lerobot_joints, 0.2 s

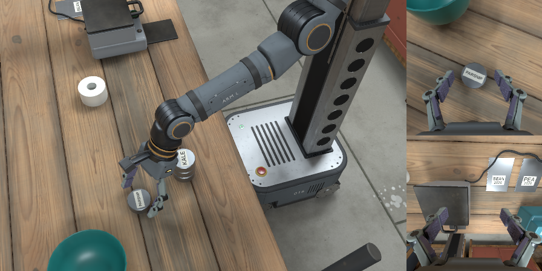R joints 49 0 48 0 -97 0, 641 -216 165, 0 0 -100, 0 -100 0, 106. L joints 32 16 43 5 -47 -163, 648 419 24, 45 22 -87, 42 -91 -1, 86. Torso joints 889. Camera 661 896 940, -18 -54 -82, -96 29 2
{"right_j1.pos": 48.7, "right_j2.pos": 0.0, "right_j3.pos": 48.0, "right_j4.pos": -0.1, "right_j5.pos": -96.6, "right_j6.pos": 0.0, "right_grip.pos": 100, "left_j1.pos": 31.5, "left_j2.pos": 15.9, "left_j3.pos": 42.6, "left_j4.pos": 4.7, "left_j5.pos": -46.6, "left_j6.pos": -162.5, "left_grip.pos": 81, "t1.pos": 889.1}

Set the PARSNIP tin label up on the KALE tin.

{"right_j1.pos": 48.7, "right_j2.pos": 0.0, "right_j3.pos": 48.0, "right_j4.pos": -0.1, "right_j5.pos": -96.6, "right_j6.pos": 0.0, "right_grip.pos": 100, "left_j1.pos": 31.4, "left_j2.pos": 16.0, "left_j3.pos": 42.9, "left_j4.pos": 4.9, "left_j5.pos": -46.8, "left_j6.pos": -162.6, "left_grip.pos": 81, "t1.pos": 889.1}
